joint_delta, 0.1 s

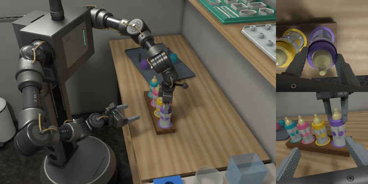R joints 64 56 -112 124 24 -9 -124, 479 -126 966, 54 82 -20, 84 -55 -1, 88. L joints 97 -17 -125 40 -69 32 -15, 627 -11 945, 0 0 -100, 24 -97 0, 52. Torso joints 762. Base. Camera 854 -1061 1855, -27 75 -61, 94 35 1

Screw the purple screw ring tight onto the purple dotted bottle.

L486501497497509490501491 B500500500
